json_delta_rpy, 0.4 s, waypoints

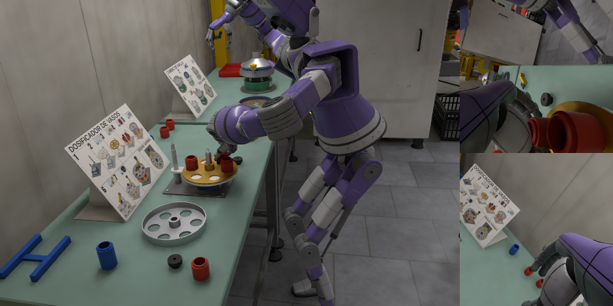R 327 -330 423, 0 0 -100, 100 -1 0, 46, tips 15 16 124, 23 77 126, 7 77 125, -10 41 66. L 388 53 104, 38 -40 -84, 72 69 0, 44, tips 15 -16 125, 23 -76 126, 6 -75 126, -11 -43 56. Base. Camera 476 1312 713, -8 -90 -43, -99 13 -8

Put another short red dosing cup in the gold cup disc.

{"right": {"position": {"x": 0.2, "y": 0.1, "z": 0.1}, "thumb": {"thumb_x": 0.0, "thumb_y": 0.1, "thumb_z": 0.0}, "index": {"index_x": 0.0, "index_y": -0.1, "index_z": 0.0}, "middle": {"middle_x": 0.0, "middle_y": -0.1, "middle_z": 0.0}, "ring": {"ring_x": 0.0, "ring_y": 0.0, "ring_z": 0.1}}, "left": {"position": {"x": 0.0, "y": 0.0, "z": 9.5}, "grip": 0.54, "thumb": {"thumb_x": 0.1, "thumb_y": 3.4, "thumb_z": 0.0}, "index": {"index_x": 0.0, "index_y": -3.8, "index_z": 0.0}, "middle": {"middle_x": 0.0, "middle_y": -4.7, "middle_z": 0.0}, "ring": {"ring_x": 1.0, "ring_y": 2.0, "ring_z": 8.6}}, "base": {"forward": 0.0, "left": -0.2, "turn_left": 0.0}}
